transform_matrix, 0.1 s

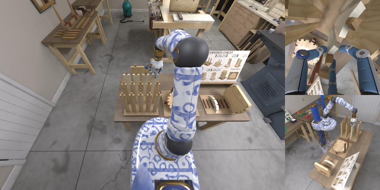R 558 49 297, 0 1 -100, 100 0 0, 37, tips 0 -24 147, 24 14 146, -24 14 146. Base. Head 0 58. Camera 9 151 861, 53 0 -85, 0 -100 0
matrix: 0.000 1.000 -0.004 0.558 1.000 0.000 0.007 0.049 0.007 -0.004 -1.000 0.297; gripper: 0.037; thumb: 0.000 -0.024 0.147; index: 0.024 0.014 0.146; middle: -0.024 0.014 0.146
base: 0.000 0.000 0.000
head: 0.001 1.013

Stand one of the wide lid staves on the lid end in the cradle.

matrix: 0.000 1.000 0.000 0.558 1.000 0.000 0.007 0.049 0.007 0.000 -1.000 0.290; gripper: 0.028; thumb: 0.000 -0.018 0.147; index: 0.020 0.012 0.146; middle: -0.020 0.012 0.146
